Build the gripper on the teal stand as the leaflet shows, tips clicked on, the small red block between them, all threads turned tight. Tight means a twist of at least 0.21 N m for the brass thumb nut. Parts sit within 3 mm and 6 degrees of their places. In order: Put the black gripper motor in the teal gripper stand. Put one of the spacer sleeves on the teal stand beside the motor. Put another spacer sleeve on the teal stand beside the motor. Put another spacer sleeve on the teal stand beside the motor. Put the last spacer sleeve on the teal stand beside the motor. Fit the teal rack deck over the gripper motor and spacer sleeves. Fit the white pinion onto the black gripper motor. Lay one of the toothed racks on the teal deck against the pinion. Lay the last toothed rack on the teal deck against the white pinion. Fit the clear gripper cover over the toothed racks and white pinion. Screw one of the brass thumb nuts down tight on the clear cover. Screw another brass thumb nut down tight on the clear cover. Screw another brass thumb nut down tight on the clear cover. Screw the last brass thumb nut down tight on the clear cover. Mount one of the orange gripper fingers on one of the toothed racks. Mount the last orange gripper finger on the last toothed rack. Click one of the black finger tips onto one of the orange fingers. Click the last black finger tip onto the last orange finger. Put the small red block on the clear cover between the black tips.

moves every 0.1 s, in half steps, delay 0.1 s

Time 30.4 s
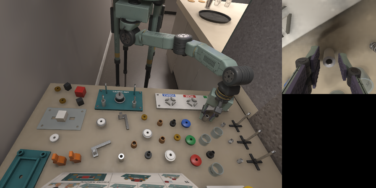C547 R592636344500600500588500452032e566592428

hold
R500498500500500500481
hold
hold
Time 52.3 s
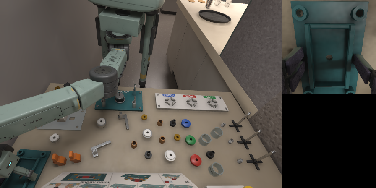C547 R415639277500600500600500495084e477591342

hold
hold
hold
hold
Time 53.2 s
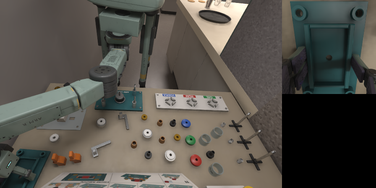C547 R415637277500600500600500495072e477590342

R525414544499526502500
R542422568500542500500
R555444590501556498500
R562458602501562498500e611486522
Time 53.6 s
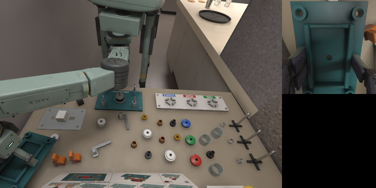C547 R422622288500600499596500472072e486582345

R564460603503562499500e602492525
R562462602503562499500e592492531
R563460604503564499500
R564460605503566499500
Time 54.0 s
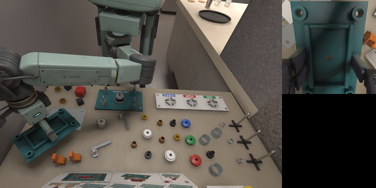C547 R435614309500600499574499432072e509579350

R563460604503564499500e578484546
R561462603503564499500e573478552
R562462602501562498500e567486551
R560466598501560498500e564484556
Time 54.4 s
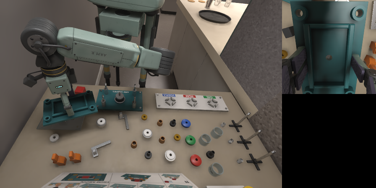C547 R448607332499600499534499406072e526577360

R553476589503554499500e556492551
R534502556504534498500e535508527
R512524522503514499500e517518506
R502522504
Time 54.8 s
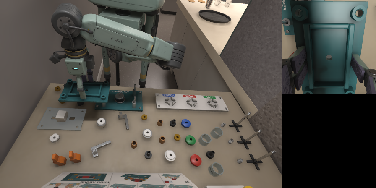C547 R457605347500600499503499400072e538576370

R502506501
hold
hold
R515498509e517488522
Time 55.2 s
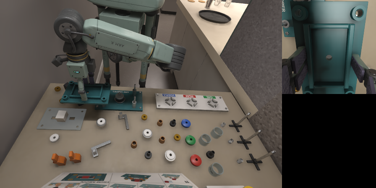C547 R457607347500600500503500400072e539578370

R536496522e534480547
R558496536e549492561
R570496543e556510565
R578498546e561502587
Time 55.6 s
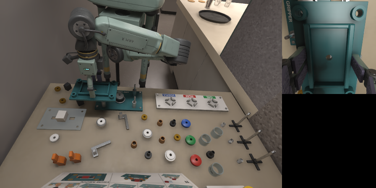C547 R466607352500600499503499400072e545576378

R579498547e557500594
R578498548e551498604
R575506546e546508601
R551526531e530500584
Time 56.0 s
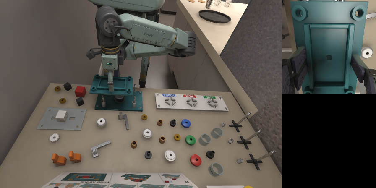C547 R483607362499600499503499400072e558577397

R522542514e515498552
R505540503e506504520
R500528500e504508505
R500516500
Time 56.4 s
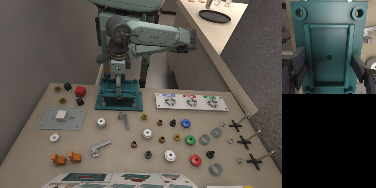C547 R487616365500600500502500400072e562579410

R500510500
R500506500
hold
hold
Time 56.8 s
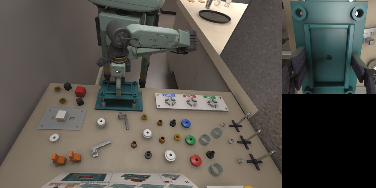C547 R487618365500600500503500400072e563580410

hold
R500508500
R500522500
R500532500
R502532501
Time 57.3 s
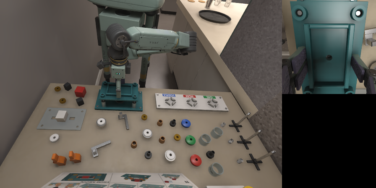C547 R487622365500600500502500400072e563581410

R500524500
R500514500
R500504500
hold
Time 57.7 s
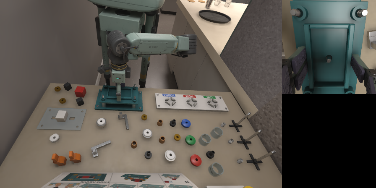C547 R487627365500600500502500400072e564584409

hold
R500502500500502500510
R500502500500502500509
hold
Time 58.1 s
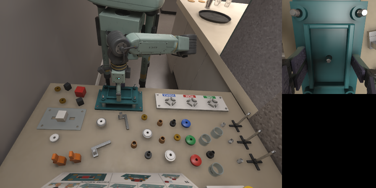C547 R487627365500600500502500400076e564584409

hold
R500490500
R500472500
R489450491500508500496
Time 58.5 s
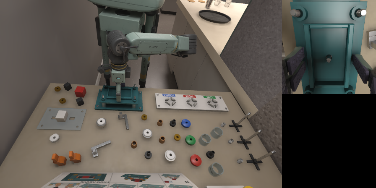C547 R487625365500600500502500400082e564584409

R470434472500522500500
R446444450500540500493
R424476432500558500500
R413502420500568500491
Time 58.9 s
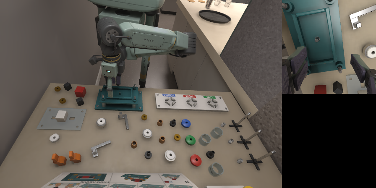C547 R481614360500600500486500401074e559578399

R406512416500570500500e425506378
R404514415499572502490e418512389
R406512416497572501500
R405512413497572501490
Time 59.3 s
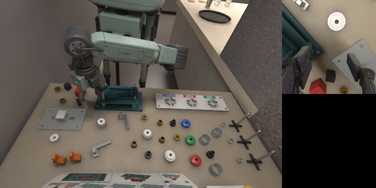C547 R460616340500600501434501425059e543579373

R404514415497572501500e405506425
R404516415499572502491e407496441
R408516417497572501500e406500447
R420532425496562502494
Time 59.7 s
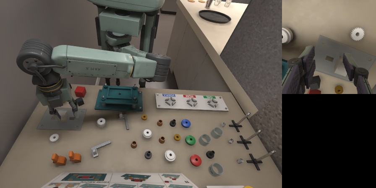C547 R440618322500600501405501468047e523581356

R439560443496546502500
R463572465497530501500
R483562485
R496538495
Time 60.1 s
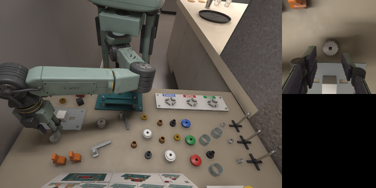C547 R429629312501600501400501496043e509587348

R501518498
R500506500499500502500
hold
hold
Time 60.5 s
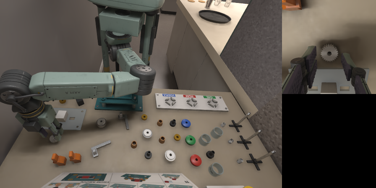C547 R429634312500600500400500498043e510590347

R500510500
R498522499
R498530499
R500528500
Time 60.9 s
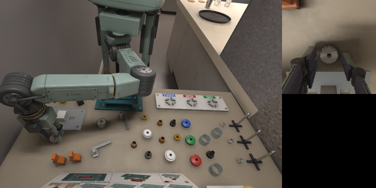C547 R428637312500600500400500498043e510591347

R502516501
hold
hold
R498500499500500500483
hold
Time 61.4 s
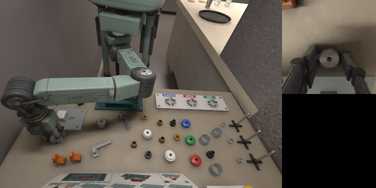C547 R429640312500600500400500498043e511593347

hold
hold
hold
hold
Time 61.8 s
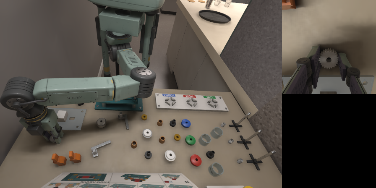C547 R428640312500600500400500498030e511593347

hold
R500500500500500500495
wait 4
R502482501
R504460505
R516436517
R530424535
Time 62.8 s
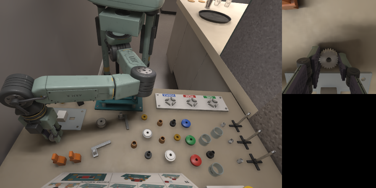C547 R429636312500600500400500498030e511591347

R551434558
R570450576
R580462587
R581466590e582470565
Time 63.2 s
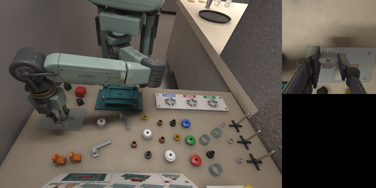C547 R439622323499600499400499498030e521584354

R579468589e581458578
R581468590e578472579
R581468590e573494573
R579468589e568504573
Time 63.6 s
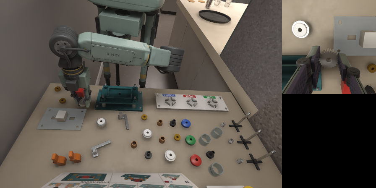C547 R456615342499600498400499498030e539578369

R579468589e566488595
R580470587e563486607
R581470590e561494615
R577478585e551500616
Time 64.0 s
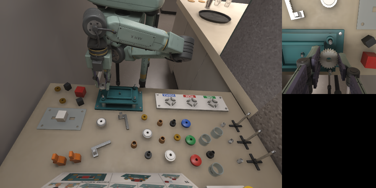C547 R473608361500600499400499498030e554577389

R564510572e544504616
R546542552e533514598
R525554527e522524556
R510546511e512524519
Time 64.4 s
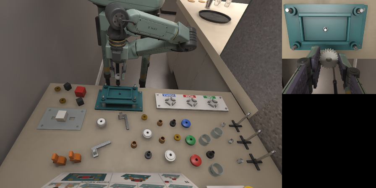C547 R486610376500600499400500498030e563579413

R502526501e505512503
hold
hold
R499500486
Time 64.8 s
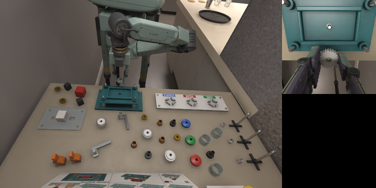C547 R487616378500600500400500498030e565582415

R499500471
R499500452
R501502442
R500518455e496502479
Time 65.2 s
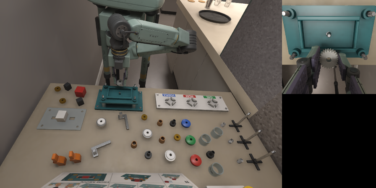C547 R487616372500600500400500498030e564581411

R500534474
R501534491
R501524498
R500518500
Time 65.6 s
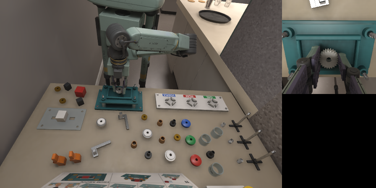C547 R487621365500600500400500498030e564583408

R500516500
R500514500
R500512500
hold
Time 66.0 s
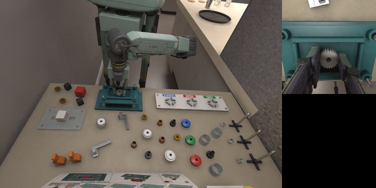C547 R487625365500600500400500498030e564585408

R500502500
hold
hold
R500500500500500500510
hold
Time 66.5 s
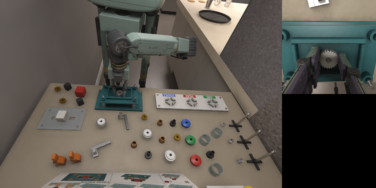C547 R487626365500600500400500498030e564586408

hold
hold
R500490500
R500472500
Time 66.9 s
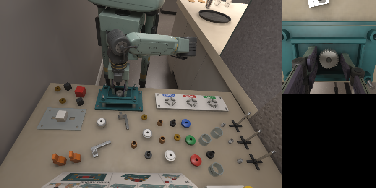C547 R487626365500600500400500498040e564586408

R496450483500496500500
R489432458500492500500e475450473
R482440426500486500496e463444454
R476472398500480500500e456456435
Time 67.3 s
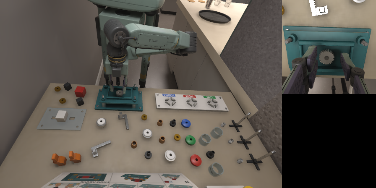C547 R486614359500600500400500494040e561580405

R471496379500478500493e450468425
R469504371500476500500e444474419
R470504373498476499497
R470504373498476499500
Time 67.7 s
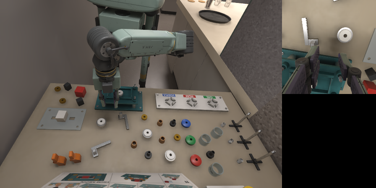C547 R480612334500600501403500477032e551572390

R471506376497476501497
R470508373496474500500
R474526390496478500500
R479554412496484500500
